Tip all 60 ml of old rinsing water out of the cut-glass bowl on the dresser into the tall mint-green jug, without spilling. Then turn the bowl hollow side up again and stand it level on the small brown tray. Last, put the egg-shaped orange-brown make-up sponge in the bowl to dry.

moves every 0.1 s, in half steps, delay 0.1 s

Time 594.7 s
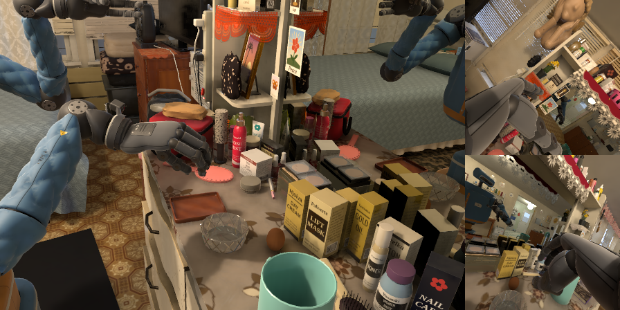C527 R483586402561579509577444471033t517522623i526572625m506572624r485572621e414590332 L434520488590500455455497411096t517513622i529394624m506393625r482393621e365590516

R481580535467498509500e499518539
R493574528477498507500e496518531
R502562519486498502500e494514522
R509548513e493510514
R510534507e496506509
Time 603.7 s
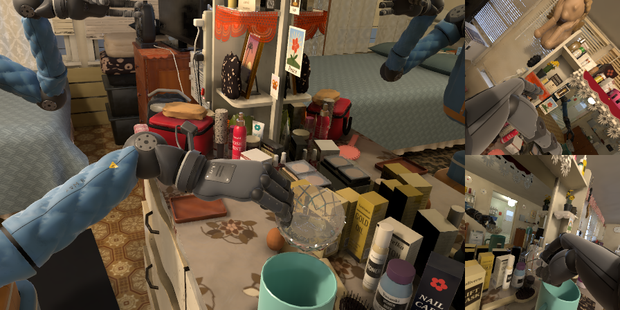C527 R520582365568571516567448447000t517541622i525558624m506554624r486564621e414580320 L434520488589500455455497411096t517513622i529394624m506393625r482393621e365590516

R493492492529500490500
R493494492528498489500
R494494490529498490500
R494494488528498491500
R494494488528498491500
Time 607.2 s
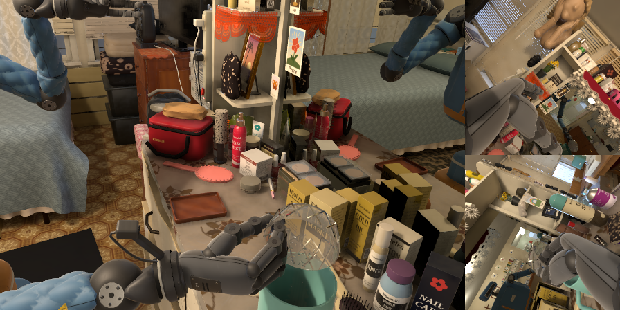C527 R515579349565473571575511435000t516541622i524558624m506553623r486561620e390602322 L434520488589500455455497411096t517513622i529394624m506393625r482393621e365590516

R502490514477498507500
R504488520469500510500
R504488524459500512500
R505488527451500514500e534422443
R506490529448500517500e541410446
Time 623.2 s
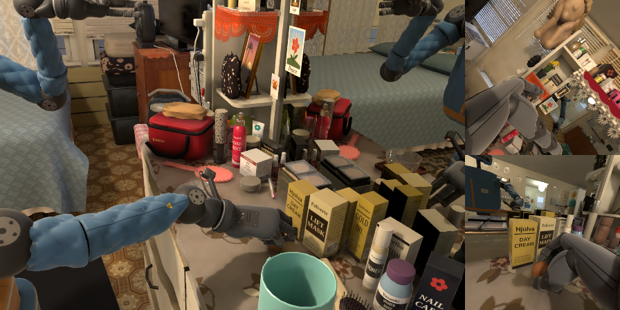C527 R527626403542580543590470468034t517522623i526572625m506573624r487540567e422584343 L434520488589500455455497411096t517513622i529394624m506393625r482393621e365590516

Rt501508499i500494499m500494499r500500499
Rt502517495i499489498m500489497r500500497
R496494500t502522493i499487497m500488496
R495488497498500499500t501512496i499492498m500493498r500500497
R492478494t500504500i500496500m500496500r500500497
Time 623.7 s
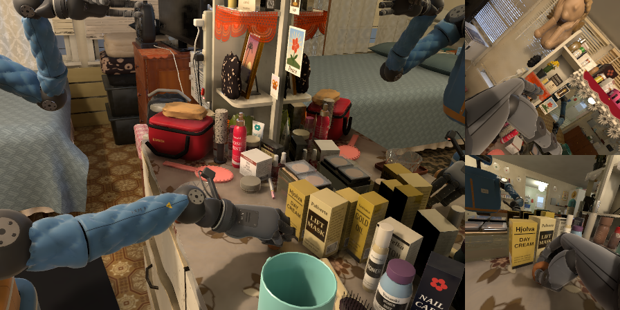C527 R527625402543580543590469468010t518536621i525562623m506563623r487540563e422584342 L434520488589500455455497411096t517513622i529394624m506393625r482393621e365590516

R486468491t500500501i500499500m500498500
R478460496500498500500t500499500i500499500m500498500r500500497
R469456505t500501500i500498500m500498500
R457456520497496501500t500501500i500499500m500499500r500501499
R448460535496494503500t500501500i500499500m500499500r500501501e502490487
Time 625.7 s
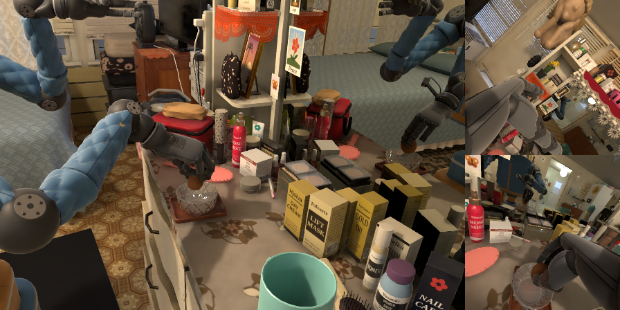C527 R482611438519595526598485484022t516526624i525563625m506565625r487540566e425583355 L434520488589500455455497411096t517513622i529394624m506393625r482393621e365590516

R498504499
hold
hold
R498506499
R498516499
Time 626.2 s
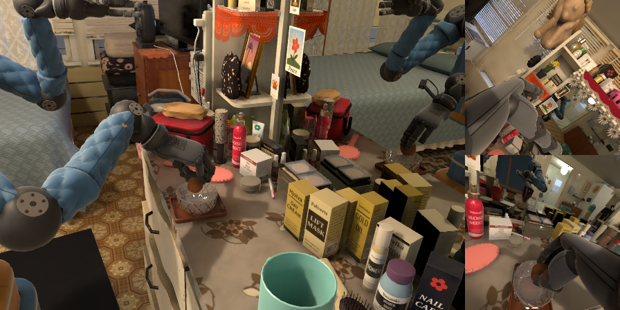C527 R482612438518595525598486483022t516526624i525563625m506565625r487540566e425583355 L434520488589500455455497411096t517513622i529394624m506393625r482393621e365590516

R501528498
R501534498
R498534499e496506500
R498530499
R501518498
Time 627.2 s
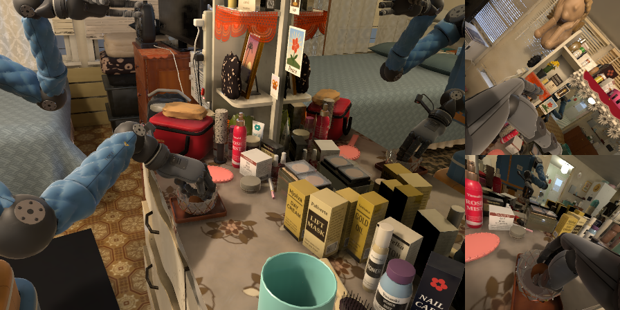C527 R483624438518595525598486483022t516526624i525563625m506565625r487540566e423587355 L434520488589500455455497411096t517513622i529394624m506393625r482393621e365590516

Rt500498499i501506500m500504500
Rt500493500i501511500m500509500r500500501
Rt500492500i501511500m500510500
Rt501493500m500508500
Rt500497500m500506500
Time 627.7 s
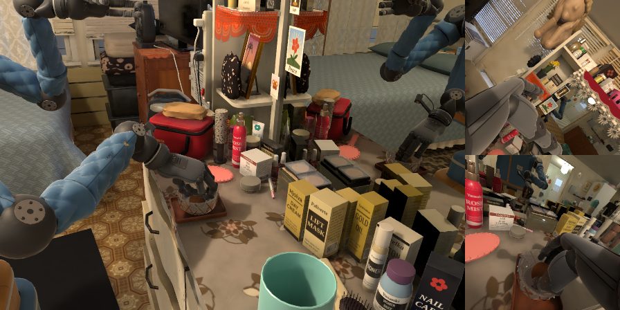C527 R483624438518595525598486483038t516519624i526575625m506573625r487540566e423587355 L434520488589500455455497411096t517513622i529394624m506393625r482393621e365590516

Rt500498500m500506500
Rt500498500
Rt500497500m500505500
hold
R499496497
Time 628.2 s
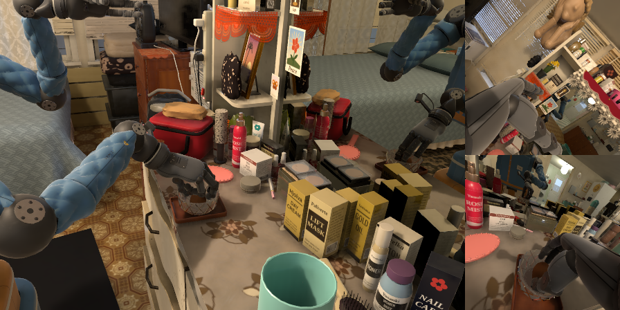C527 R483623438518595525598485483042t517518624i526576625m506577624r487540567e423586355 L434520488589500455455497411096t517513622i529394624m506393625r482393621e365590516

R498490499502498501500
R498478499t499498500
R496464498t499500500m500498500
R494452490501500498500t500501500m500497500
R492444479504500495500m500497500
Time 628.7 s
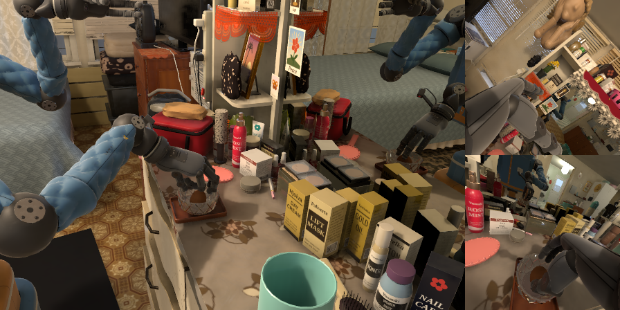C527 R482618438518595526598486484045t516516624i526576625m506579624r487540567e424585355 L434520488589500455455497411096t517513622i529394624m506393625r482393621e365590516

R489438464510498494500
R481438447514496489500e495486427
R476436433518496486500e488482408
R476434424518494484500
R477438427518494484500
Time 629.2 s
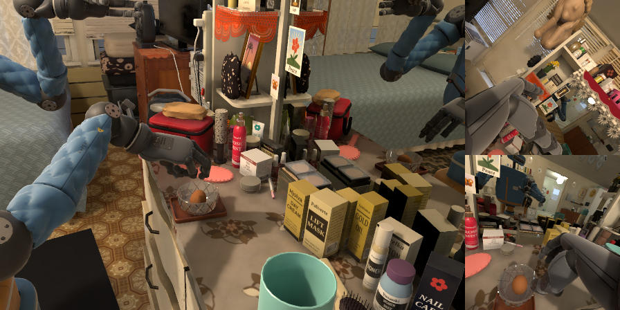C527 R478601424526589537596478485043t517517624i526576625m506577624r487540567e423582338 L434520488589500455455497411096t517513622i529394624m506393625r482393621e365590516

R477446436518496486500
R482458449514496489500
R488470465510498494500
R493482481506498496500
R496492494
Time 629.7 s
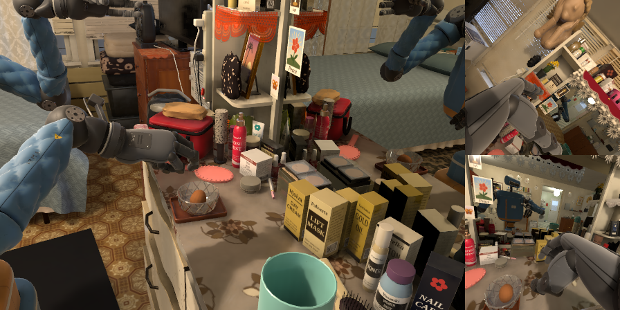C527 R474589411534580550594470485043t517517624i526576625m506577624r487540567e415576317 L434519488589500455455497411096t517513622i529394624m506393625r482393621e365590516

hold
hold
hold
hold
hold
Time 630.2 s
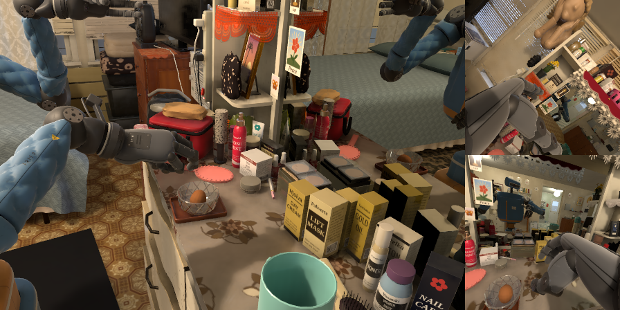C527 R474589410534580550594470485043t517517624i526576625m506577624r487540567e414575315 L434520488589500455455497411096t517513622i529394624m506393625r482393621e365590516

hold
hold
hold
hold
hold
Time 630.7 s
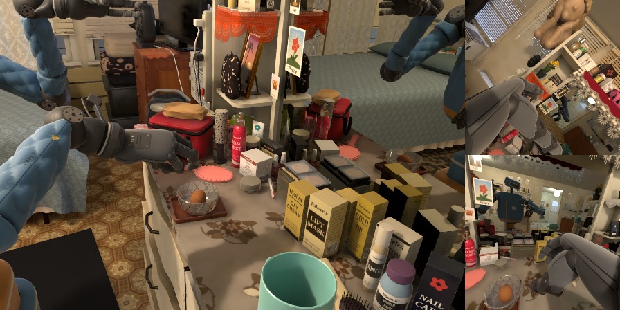C527 R474589410534580550594470485043t517517624i526576625m506577624r487540567e414575315 L434520488589500455455497411096t517513622i529394624m506393625r482393621e365590516

hold
hold
hold
hold
hold
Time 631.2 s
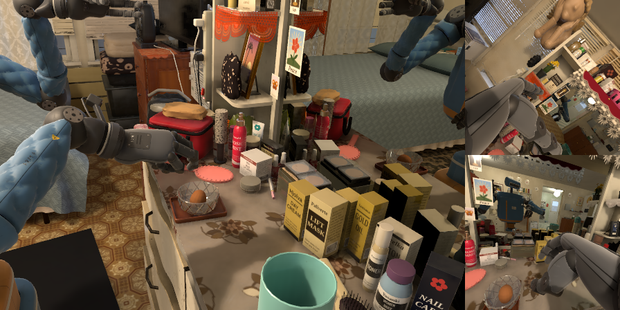C527 R474589410534580550594470485043t517517624i526576625m506577624r487540567e414575315 L434520488589500455455497411096t517513622i529394624m506393625r482393621e365590516

done
